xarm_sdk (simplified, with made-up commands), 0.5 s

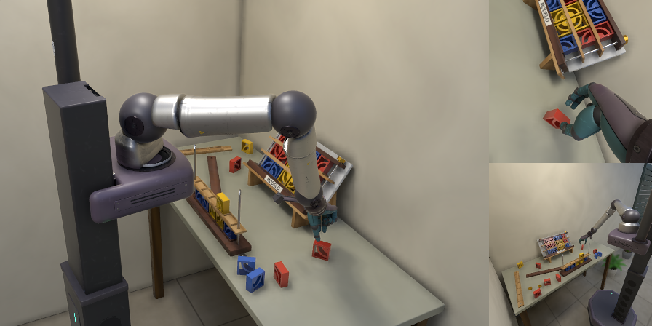R 563 -116 87, 14 -13 -98, 81 58 3, 35, tips 15 22 124, 24 72 125, 6 72 125, -10 40 66, -21 39 59. Base. Camera -363 -1013 960, 51 73 -45, 83 -56 4
arm.set_servo_cartesian([563.1, -116.3, 87.2, 178.0, 10.9, 125.0])
arm.set_gripper_position(306)
arm.move_thumb(14.8, 22.2, 124.2)
arm.move_index(23.8, 71.8, 125.3)
arm.move_middle(6.5, 71.6, 125.2)
arm.move_ring(-9.7, 40.1, 66.1)
arm.move_little(-21.4, 38.6, 59.3)
base.move(0.0, 0.0, 0.0)

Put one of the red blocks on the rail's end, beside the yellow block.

arm.set_servo_cartesian([566.3, -120.4, 78.4, 178.0, 13.0, 121.8])
arm.set_gripper_position(307)
arm.move_thumb(14.2, 21.9, 124.3)
arm.move_index(23.9, 71.7, 125.4)
arm.move_middle(6.5, 71.3, 124.9)
arm.move_ring(-9.8, 40.0, 66.7)
arm.move_little(-21.2, 38.5, 59.3)
base.move(0.1, 0.2, 0.0)
